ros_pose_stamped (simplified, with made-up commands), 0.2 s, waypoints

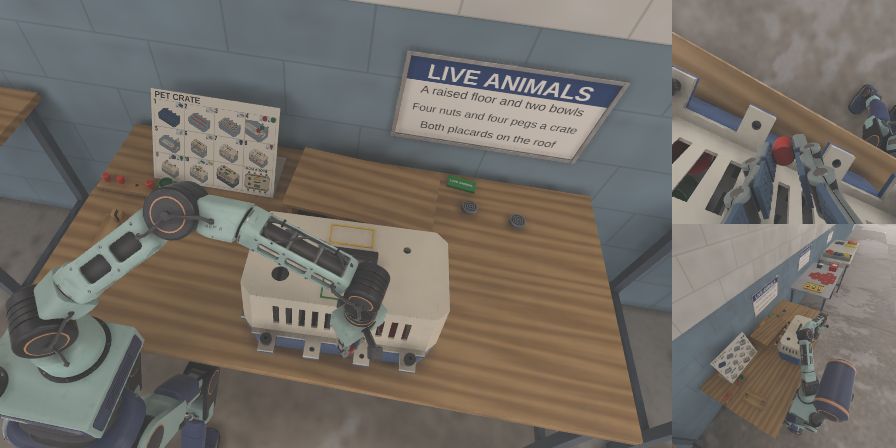R 149 -585 226, 0 3 -100, -71 71 2, 20. Base. Camera -222 -567 1192, 58 6 -81, 17 -98 5
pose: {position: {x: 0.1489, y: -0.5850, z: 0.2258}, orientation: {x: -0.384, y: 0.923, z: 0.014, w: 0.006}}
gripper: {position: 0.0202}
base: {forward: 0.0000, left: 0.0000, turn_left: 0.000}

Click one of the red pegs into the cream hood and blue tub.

pose: {position: {x: 0.1537, y: -0.6106, z: 0.2165}, orientation: {x: -0.383, y: 0.924, z: 0.007, w: 0.004}}
gripper: {position: 0.0098}
base: {forward: 0.0000, left: -0.0001, turn_left: 0.000}
